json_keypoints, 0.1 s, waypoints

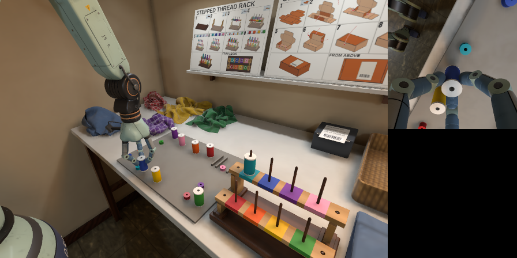R 349 87 853, 0 0 -100, 100 0 0, 23, tips 0 -20 147, 16 10 147, -18 10 147. Base. Camera 108 -431 1228, 62 64 -46, 69 -72 -8
{"arm": {"points": [349.2, 87.3, 973.4, 327.5, 87.2, 853.4, 370.9, 87.4, 853.4], "thumb": [0.0, -19.8, 146.8], "index": [16.3, 9.6, 146.7], "middle": [-17.9, 9.7, 146.6]}, "base": [0.0, 0.0, 0.000]}

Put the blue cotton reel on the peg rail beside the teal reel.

{"arm": {"points": [356.6, 62.4, 1011.4, 342.3, 62.4, 891.4, 370.7, 62.4, 891.4], "thumb": [0.0, -11.9, 143.1], "index": [6.0, 4.0, 141.3], "middle": [-7.6, 4.3, 141.5]}, "base": [-0.1, 0.0, 0.000]}
